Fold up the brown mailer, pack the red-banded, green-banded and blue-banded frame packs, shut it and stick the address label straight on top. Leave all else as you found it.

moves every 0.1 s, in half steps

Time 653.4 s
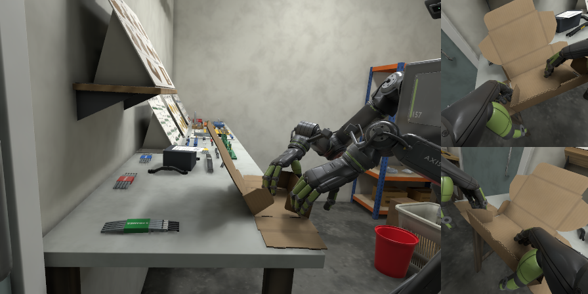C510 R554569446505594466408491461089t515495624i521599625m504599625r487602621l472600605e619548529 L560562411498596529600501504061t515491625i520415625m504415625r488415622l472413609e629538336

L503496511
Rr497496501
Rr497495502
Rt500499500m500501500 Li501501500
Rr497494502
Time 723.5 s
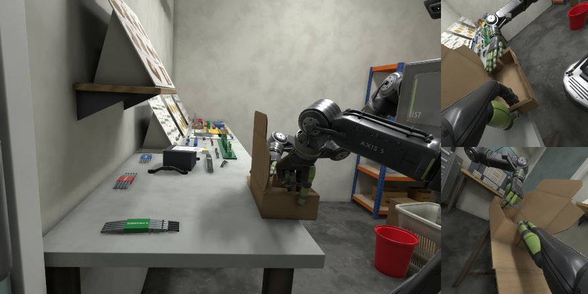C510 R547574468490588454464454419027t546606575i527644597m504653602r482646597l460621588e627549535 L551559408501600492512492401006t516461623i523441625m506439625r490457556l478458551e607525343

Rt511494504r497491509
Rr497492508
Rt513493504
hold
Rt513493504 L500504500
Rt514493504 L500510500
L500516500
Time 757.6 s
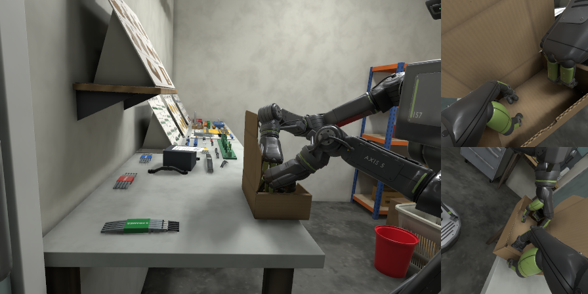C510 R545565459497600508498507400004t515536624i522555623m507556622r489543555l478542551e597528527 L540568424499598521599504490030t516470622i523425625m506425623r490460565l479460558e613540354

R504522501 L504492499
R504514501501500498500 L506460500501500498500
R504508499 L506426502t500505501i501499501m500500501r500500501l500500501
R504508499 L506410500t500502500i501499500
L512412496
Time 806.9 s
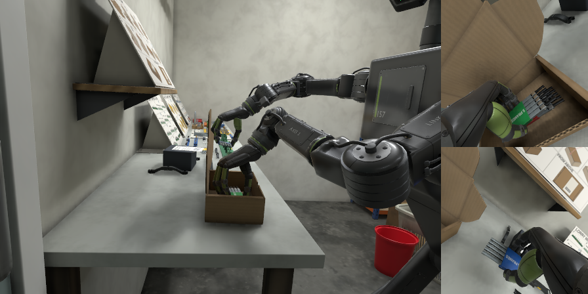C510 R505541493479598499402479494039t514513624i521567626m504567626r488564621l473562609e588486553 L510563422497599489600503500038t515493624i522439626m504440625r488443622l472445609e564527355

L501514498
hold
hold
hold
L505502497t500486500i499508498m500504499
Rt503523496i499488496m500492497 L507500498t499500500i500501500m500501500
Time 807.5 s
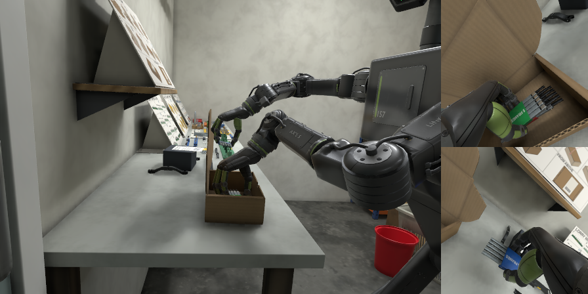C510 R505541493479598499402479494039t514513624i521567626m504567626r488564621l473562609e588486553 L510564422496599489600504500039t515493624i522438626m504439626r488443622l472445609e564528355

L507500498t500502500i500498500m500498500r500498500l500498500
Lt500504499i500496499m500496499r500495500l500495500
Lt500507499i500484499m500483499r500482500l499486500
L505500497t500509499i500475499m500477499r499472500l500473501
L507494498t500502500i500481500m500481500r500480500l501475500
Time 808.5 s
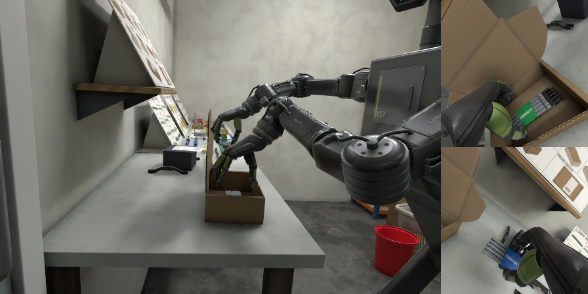C510 R505541493479598499402479494038t515513624i521567625m504567626r488564621l473562609e588486553 L513554421496599489600504500065t515494624i521413625m504413625r488413621l472411609e563525355

L518436466i500501500m500501500e492472472
R505496491 L523436449503498499500l500499499e500472456
R520498460501502496500t500523497r500501501 L520434433504498499500
R535500427500502494500 L514432425509500499500
R542502413501502492500 L501432420516502497500
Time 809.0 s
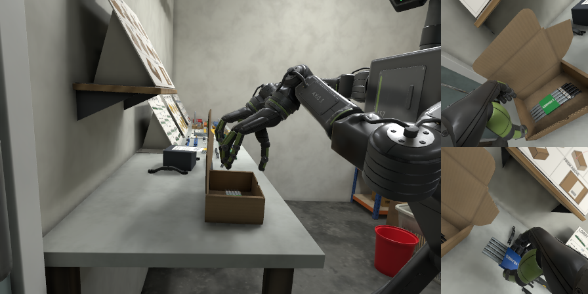C510 R510541483482598499402482495038t515514625i521567625m504567626r487564621l473562609e584487551 L517537406497600494600503500064t515493624i521414625m504414625r488413621l473414610e564519342

R540502412501502492500 L489430418522502497500l499498499
R534504410501502492500 L485428419524500497500
R525504411501504492500e428494438 L484430421524500497500e519488468
R516504408500502494500e427492427 L484428421524500497500l500498499e531472445
R506504407500502494500e428496417 L485434424524502497500
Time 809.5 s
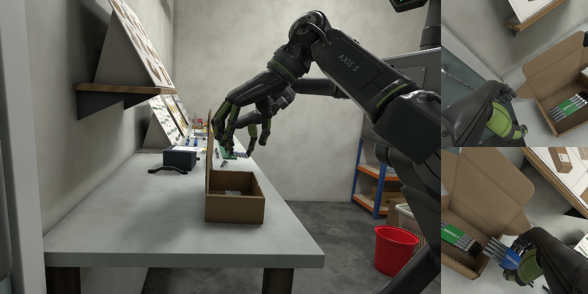C510 R516543459489599500401489498038t514514625i521567625m504567626r487564621l473562609e565486536 L512518385499599517600501500063t515493624i521414625m504414625r488413621l474416611e572513325

R499504407500502494500e435502415 L493454451
R493506405500502494500e441506411 L499486483504500499500l499497499
R493504407499502496500e449506407
R492504409499500496500e457506408
R493508413499500496500e466506411
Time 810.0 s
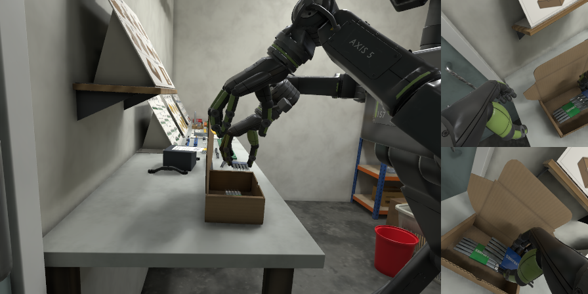C510 R514545433495600500400495499038t514514625i521567625m504567626r487564621l473562609e550487512 L511515381500598521600500499063t515493624i521414625m504414625r488413621l474417611e575510321

R492516422499502496500t501523496i500487497m501491496
R490534446
R486552472
R487554489
R492544499
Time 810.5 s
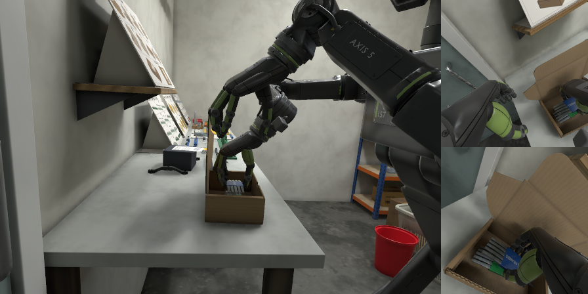C510 R511557422497600500400497500038t514514625i522567626m505567626r488564621l473562609e546494498 L511515381500598521600500499063t515493624i521414625m504414625r488413621l474417611e575510321

R497536501
R500528500
R502514501
R501504503
hold
hold
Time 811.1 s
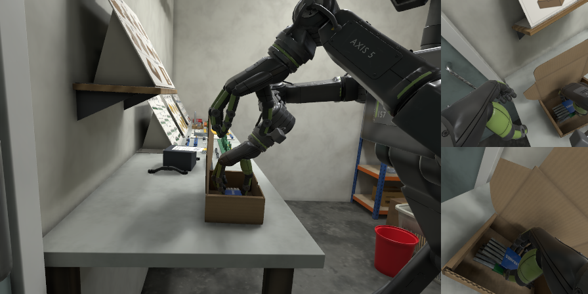C510 R510562422496600500400496500038t515513625i522567626m505567626r488564621l473562609e547498497 L511515381500598521600500499063t515493624i521414625m504414625r488413621l474417611e575510321

R501500503
hold
L501498504
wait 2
Rt502523496
hold
Rt502518497i499490497m500493497 Lt500494500i500506500m500506500r500506500l499497498
R503500503t500506499i500497499m500498499 Lt500496500i500502500m500501500l499500498
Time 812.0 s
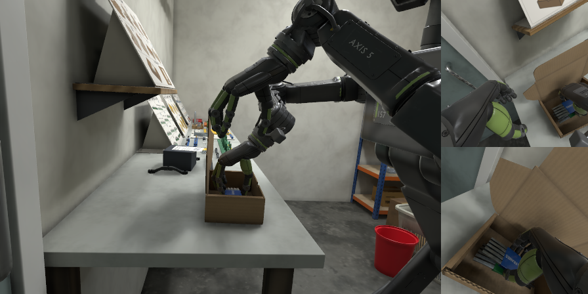C510 R510562422496600500400496500039t515513625i521567626m505567626r488564621l473562609e547498497 L511515381500598521600500499057t515490624i521417625m504417625r488416621l474417611e575510321

R506500502t500499500i500501500m500501500r500501500l500501500e499494497 Lt501483499i500508500m500504500r500506500l499501498
Rt500497500i500503500m500503500r500504500l500504500 Lt500496500i500505500m500505500r500505500l499503498
Rt500495500i500505500m500505500r500506500l500506500 Lt500496500i500505500m500505500r500505500l499502499
Rt500488499i500520499m500515499r500519501l500522501 Lt499500500i500504500m500505500r500505500l500504500
R503498503t500494499i500516499m500516499r500520501l499519501 Li500502500m500501500
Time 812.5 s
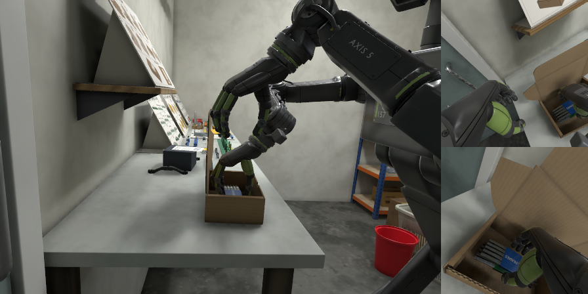C510 R511562422496600500400496500061t515504624i522582626m504579626r488578622l472578611e546497497 L511515381500598521600500499043t515482624i521424625m504423625r488424621l472422609e575510321

R505486504t500501500i499509499m500510499r500515500l501513499 Lt501483497i500509499m500504499
R508472503r500505500l501506498 Lt500499500i500501500m500503500
R507452504 Lt501492499i500505499m500504500
R509442511t500502500r500499500 L500492506t499508501i500497500m500500501
R515438530l500501500 L483472532501500498500
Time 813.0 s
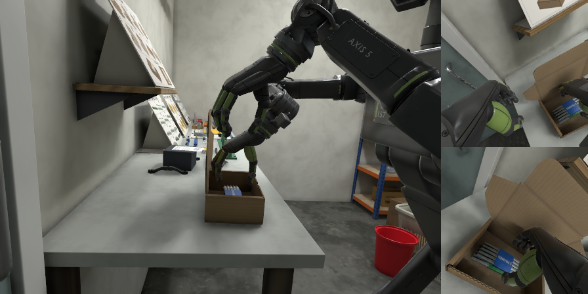C510 R513552423496600500400496500063t515508624i521586625m504585625r488586622l473588609e546493499 L510514382500598521600500499034t515476624i521428625m504426625r488425621l473423609e574510321

R520442553e511462554 L465450562m500499500
R522446575496500499500 L455438580499498497500
R521456589492500499500 L457440580499498496500
R512466597482500498500 L462452584
R501474599472498497500e576502628 L467466586
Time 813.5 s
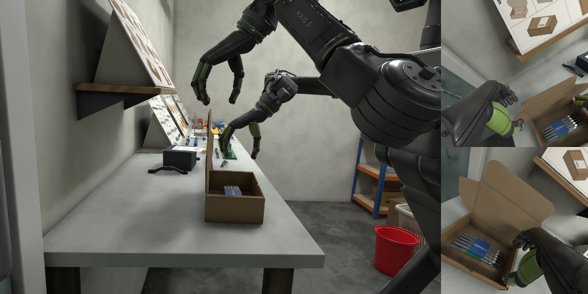C510 R516540445497599490400497500062t515508624i521586625m504585625r488586622l473588609e555487522 L499500403504598521600496500039t515480624i521426625m504425625r488425621l473423609e559499341

R495482604468498496500e596504631 L469482593500498500500
R493484605465498497500 L473496594
R490488600463498496500 L479520575499500502500e483480551
R484486592463500496500 L486538550e496496520
R474488578465500499500 L495562522e502524501
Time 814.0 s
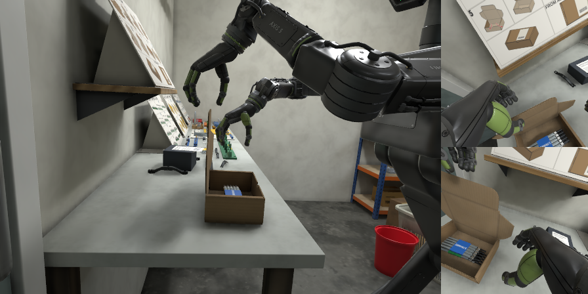C510 R513537471500590457400500500062t515508624i521586625m504585625r488586622l473588609e583489551 L493504424504598520600496500039t515480624i521426625m504425625r488425621l473423609e553493356

R467492563465498499500 L500580500
R458494551465500499500 L502588494
R451494541465500499500 L503580497e511558497
R447496533464500501500 L503550499e508540503
R443498525464500501500
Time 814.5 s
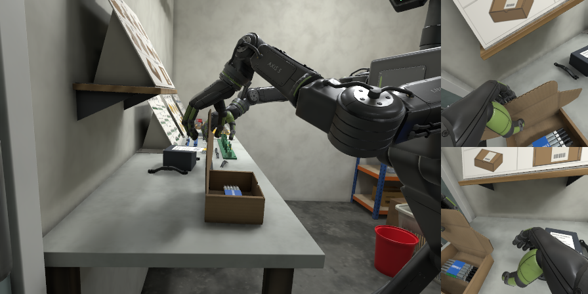C510 R500535482501571430400500499062t515508624i521586625m504585625r488586622l473588609e590492554 L493523423503598521600496500039t515480624i521426625m504425625r488425621l473423609e555506354

R444500511464500501500
R445502494462500500500
R446506478462500500500 L503498497
R446508465464500501500
R446508459464502501500
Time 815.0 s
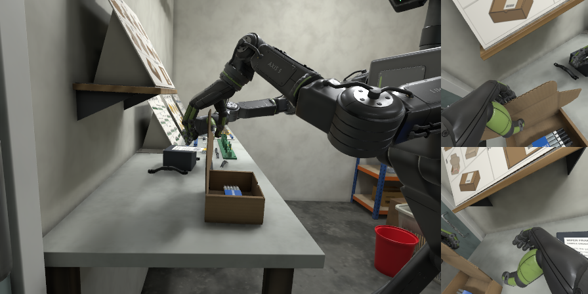C510 R484536478501543410400500499062t515508624i521586625m504585625r488586622l473588609e581505547 L493523423503598521600496500039t515480624i521426625m504425625r488425621l473423609e555506354

R450506460466502499500e459574440
R470504475479500499500
hold
hold
hold
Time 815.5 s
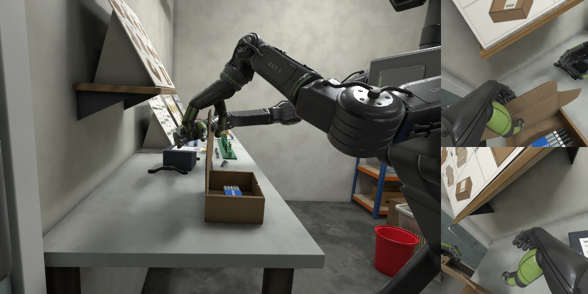C510 R478537474501531405400500499062t515508624i521586625m504585625r488586622l473588609e575515539 L493523423503598521600496500039t515480624i521426625m504425625r488425621l473423609e555506354

hold
hold
R501496496 L502498494
R502496494 L503498492
hold
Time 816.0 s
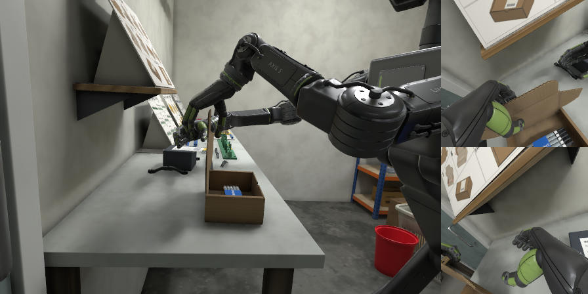C510 R478537473501531405400500499062t515508624i521586625m504585625r488586622l473588609e575515538 L493523423503598521600496500039t515480624i521426625m504425625r488425621l473423609e556506354

hold
hold
L503502499t500495500i500504500m500505500r500505500l500505500
L503508499
Lm500505500r500505500l500505500
R502498494 Lt500496500i500504500m500505500r500504500l500505500
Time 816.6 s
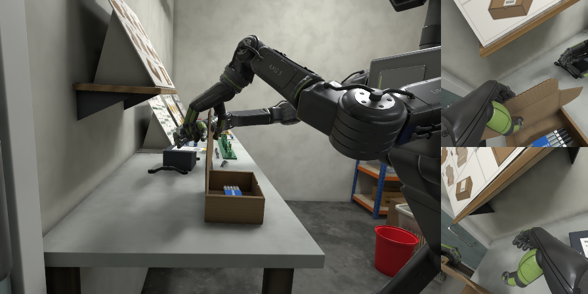C510 R478537473501531405400500499062t515508624i521586625m504585625r488586622l473588609e575515538 L493524423503598521600496500030t515476624i521430625m504430625r488430621l473428609e556507353

R502498482 Lm500505500r500504500l500505500
R504498468e496514488 Lt500497500i500504500m500505500r500504500l500505500
R507496460 L503498497t500496500i500504500m500505500r500504500l500505500
R507496460 L505498497499500502500m500505500r500504500l500505500
R506496462 L507498498501500504500t500496500i500504500m500505500r500504500l500505500
